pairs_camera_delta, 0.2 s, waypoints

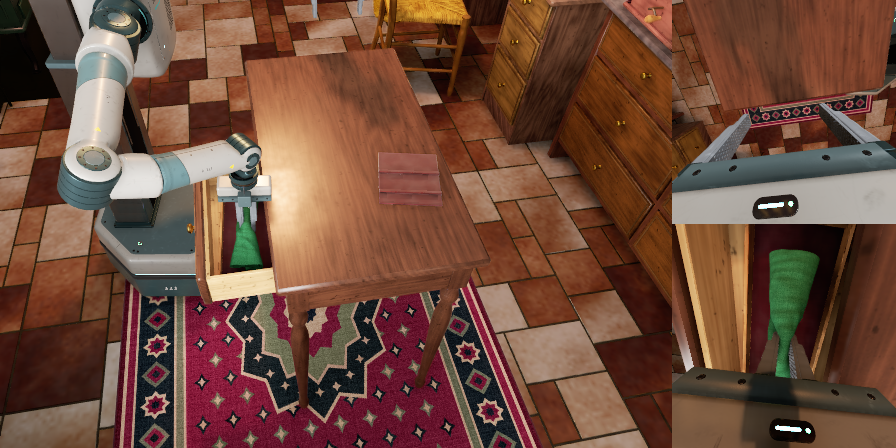R -232 5 1417, -7 65 76, 99 -3 12, 18. L 4 -652 1650, -2 64 77, -98 12 -13, 128. Base. Camera 1122, 2 -64 -76

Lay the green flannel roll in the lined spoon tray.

R: position x=+3 y=+3 z=+4 rotation rx=+0.8 ry=+2.1 rz=-1.7 grip=+20 | L: position x=+0 y=+0 z=+0 rotation rx=-0.1 ry=+0.0 rz=+0.0 | base forward=+0 left=+0 turn_left=+0.0
